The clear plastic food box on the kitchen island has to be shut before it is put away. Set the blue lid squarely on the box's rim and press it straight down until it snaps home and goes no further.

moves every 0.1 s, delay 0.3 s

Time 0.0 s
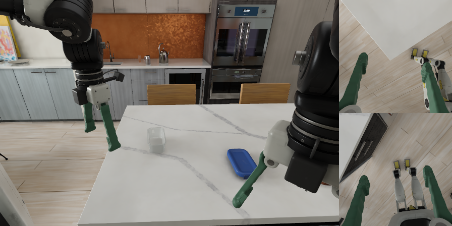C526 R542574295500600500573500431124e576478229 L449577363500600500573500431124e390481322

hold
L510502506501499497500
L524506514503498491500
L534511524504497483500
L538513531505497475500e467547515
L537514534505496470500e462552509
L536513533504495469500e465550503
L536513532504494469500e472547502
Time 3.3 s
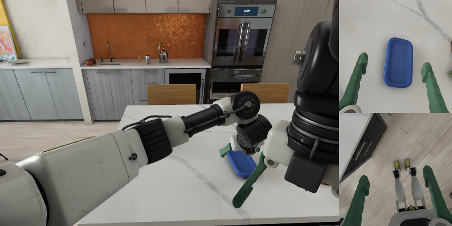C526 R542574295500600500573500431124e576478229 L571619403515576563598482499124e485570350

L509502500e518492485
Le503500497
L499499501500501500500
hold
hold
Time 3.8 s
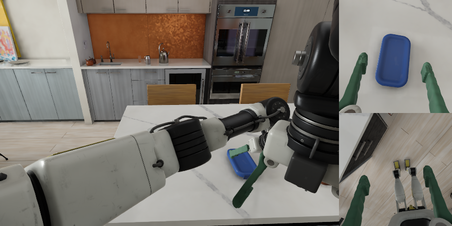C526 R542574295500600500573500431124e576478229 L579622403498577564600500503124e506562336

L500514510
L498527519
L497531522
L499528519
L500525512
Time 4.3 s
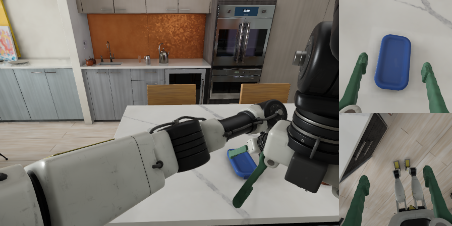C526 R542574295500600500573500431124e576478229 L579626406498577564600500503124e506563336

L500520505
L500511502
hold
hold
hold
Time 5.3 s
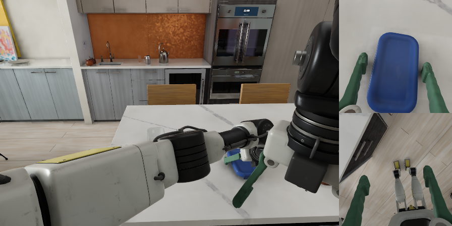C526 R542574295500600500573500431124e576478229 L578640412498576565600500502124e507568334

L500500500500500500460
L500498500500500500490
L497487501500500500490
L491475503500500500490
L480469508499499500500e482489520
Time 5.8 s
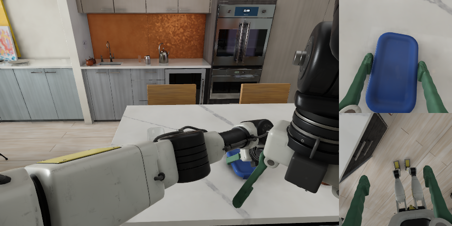C526 R542574295500600500573500431124e576478229 L578640413498576565600500502101e507568334

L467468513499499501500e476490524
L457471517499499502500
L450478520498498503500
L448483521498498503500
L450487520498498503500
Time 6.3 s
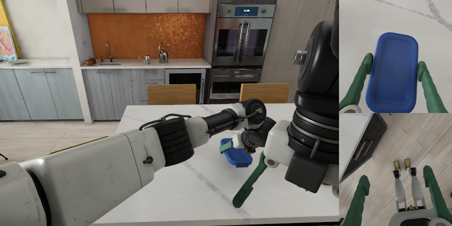C526 R542574295500600500573500431124e576477229 L568625417498576565600500502101e498564343

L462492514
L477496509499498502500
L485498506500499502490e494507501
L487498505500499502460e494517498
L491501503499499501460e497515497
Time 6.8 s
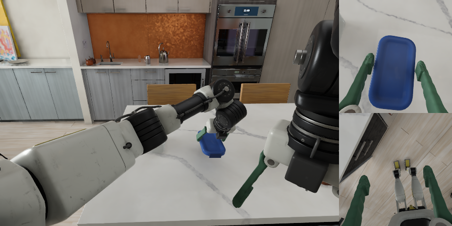C526 R542574295500600500573500431124e577478229 L544618426494578562600504505092e481565354

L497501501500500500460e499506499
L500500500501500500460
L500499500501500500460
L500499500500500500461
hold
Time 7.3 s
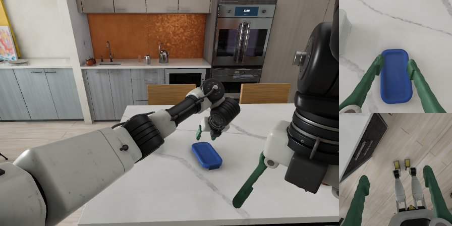C526 R542574295500600500573500431124e577478229 L539618428492578562600505506047e479570353

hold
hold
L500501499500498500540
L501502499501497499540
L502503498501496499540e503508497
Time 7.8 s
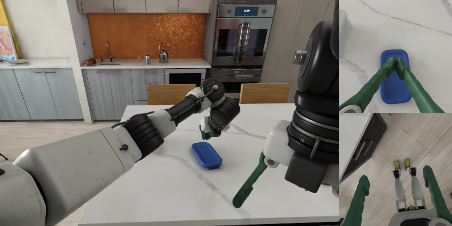C526 R542574295500600500573500431124e576478229 L539617428492578562600505506000e478570354

L501505498500495499540
L501506498501495499540
L500505499501495499540e503509496
L501506498501495499540e503511495
L501508497501495499540e502509496
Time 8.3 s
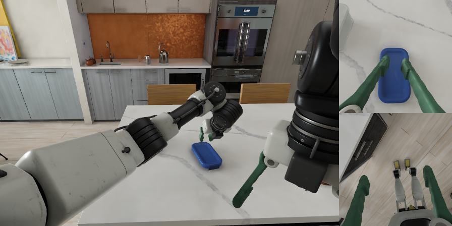C526 R542574295500600500573500431124e576478229 L540619427489578562599504513034e480572352

L501508498501495498540e500508497
L500509499501496499540e499509497
L500510499501497499500e498509498
L501511499501498499500e497508498
L500512500
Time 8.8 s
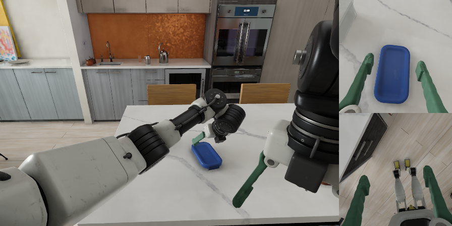C526 R542574295500600500573500431124e576478229 L540623426485577562597501522106e482576350

L500513500501499500500
L500518499
L501522500
L500523500
L500520500
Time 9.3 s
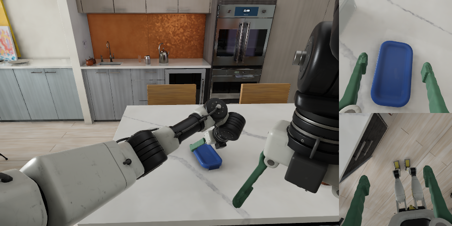C526 R542574295500600500573500431124e576478229 L540630426483576562597500526124e481580349

L500512500
hold
hold
L500500500500500500460
L500500500500500500460
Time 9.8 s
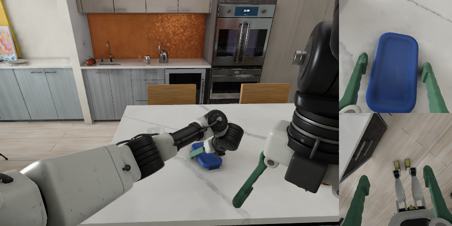C526 R542574295500600500573500431124e576478229 L540639426483576562597500526124e479583349

L500500500500500500460
L500500500500500500460
L500500500500500500460
L500500500500500500460
L499497500500500500490
L497486501500500500490
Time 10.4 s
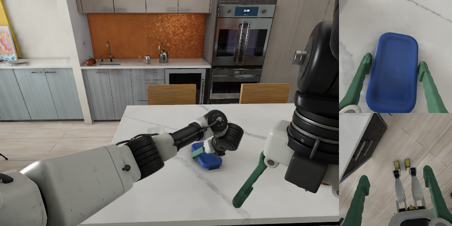C526 R542574295500600500573500431124e576478229 L540639426483576562597500526102e479583349

L494474503499500500490
L485465507499501501500
L473464511499502502500e490504503
L461469516498503503500e483515501
L453476520498503504500e479519500
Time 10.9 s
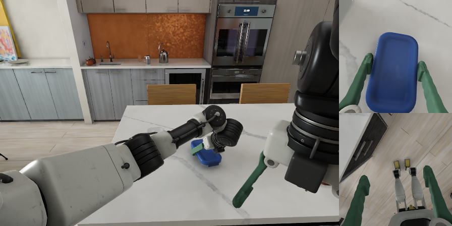C526 R542574295500600500573500431124e576478229 L539633426484577562597500525101e478582349

L448483522498503505500e475517501
L447489523498503505500e472513503
L446494523498504505500
L446498522498504505500
L450502521498503504500e468503506
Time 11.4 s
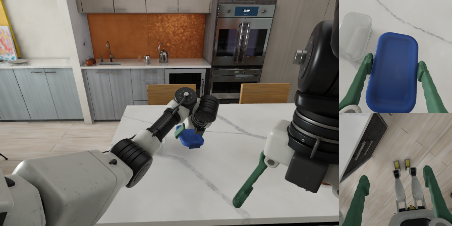C526 R542574295500600500573500431124e576478229 L518618436484578560598506519101e469588350

L456506519499502503500e469502505
L466508515500502502500e473499505
L475509511499502501500
L486505506
L496502501500500500500
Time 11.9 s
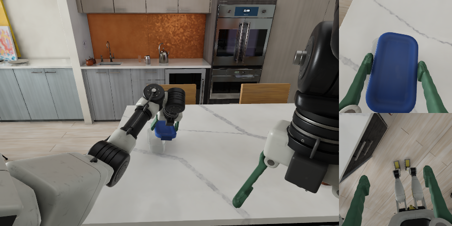C526 R542574295500600500573500431124e577478229 L490618448482579558598514512101e452591354

hold
hold
L500508500
L499514500
L500511497
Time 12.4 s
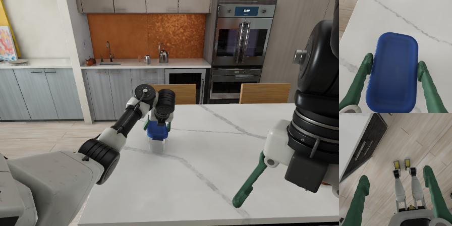C526 R542574295500600500573500431124e576477229 L483620451482579558598515511101e446590355

L500504495
L501504495502500500500
L500506497504500501500
L497505499504501501500
L494502500502501499500
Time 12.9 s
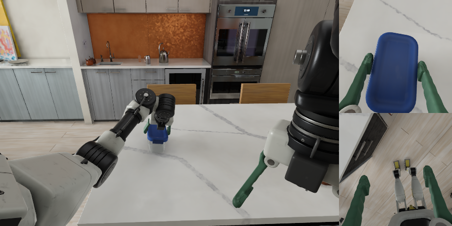C526 R542574295500600500573500431124e576477229 L483624449482579558598515511101e444592353

L494502500501500495500
L495504500502500492500
L497506500502500491500
L498506500501500491500
L499504500
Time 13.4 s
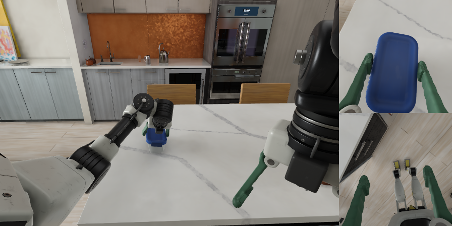C526 R542574295500600500573500431124e576477229 L481626449484576562599512511101e438596352

L499501500500500498500
hold
L500500500
hold
L500504500
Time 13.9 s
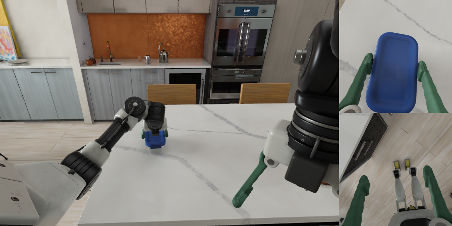C526 R542574295500600500573500431124e576477229 L480628449493577564599500511101e432599350

L500508500
L500511499
L500514499
L500516500
L500518500
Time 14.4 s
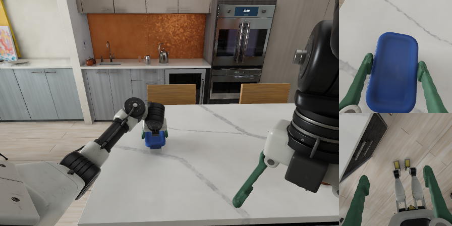C526 R542574295500600500573500431124e576478229 L480629449493576564599500512101e431599350

hold
L500519500
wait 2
L500511500
L500503500
L500497500e500498501
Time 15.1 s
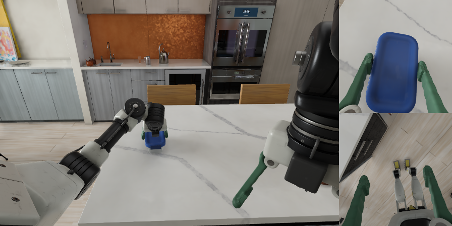C526 R542574295500600500573500431124e576478230 L480629450493577564599500512101e431599351

L500493500e500496502
L499492500e501498501
L500496499500500500500
hold
hold
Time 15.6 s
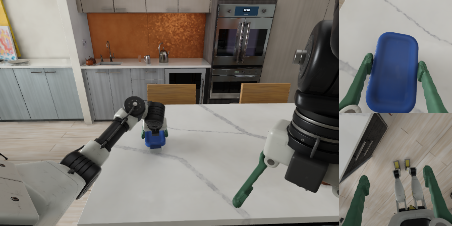C526 R542574295500600500573500431124e576477229 L480628449493577564599500511101e432598350

L500506500
L500509499
L500506499
hold
hold
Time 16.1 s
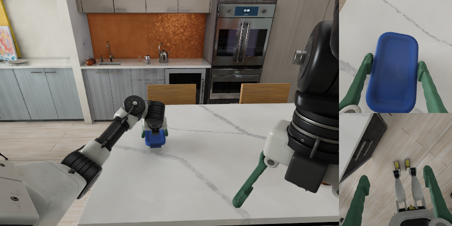C526 R542574295500600500573500431124e576478229 L480628449493577564599500511101e432598350

L500502500500500500523
hold
hold
hold
hold
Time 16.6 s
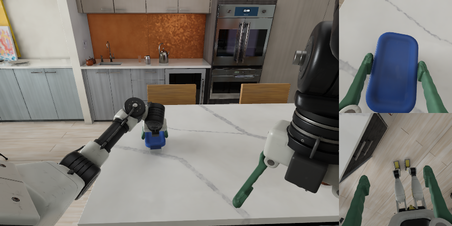C526 R542574295500600500573500431124e576478229 L480629449493577564599500511102e431599350

hold
L500497499
L500485496
L501473492
L500469487e537516490
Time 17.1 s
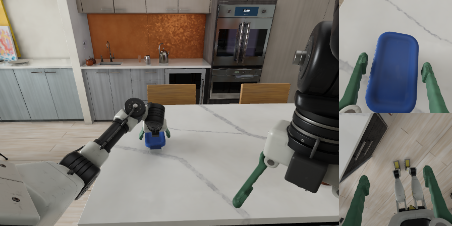C526 R542574295500600500573500431124e576478229 L480630449493577564599500511124e431599350

L499471481500500501500e545523482
L498473476e548522478
L497471470e546520475
L496472465e539518475
L495475465e530513479
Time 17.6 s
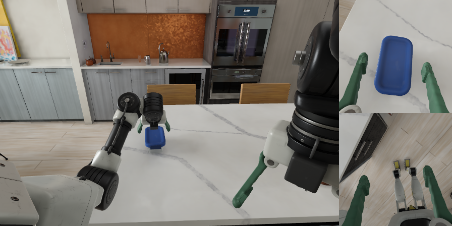C526 R542574295500600500573500431124e576478229 L480615442494576564599499510124e446605345

L496481471e524507485
L498490484
hold
hold
hold
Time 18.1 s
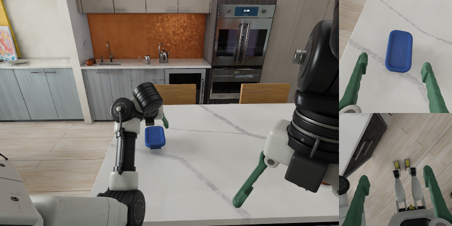C526 R542573295500600500573500431124e576477229 L478602425494576564599499510124e466613333

L500500499
hold
hold
hold
hold
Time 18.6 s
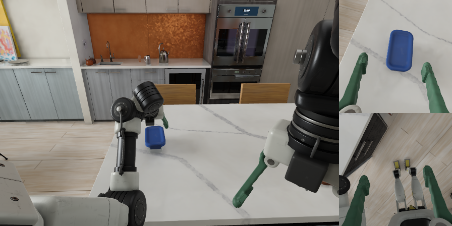C526 R542573295500600500573500431124e576477229 L478602425493576564599500511124e467613332

hold
hold
hold
hold
hold
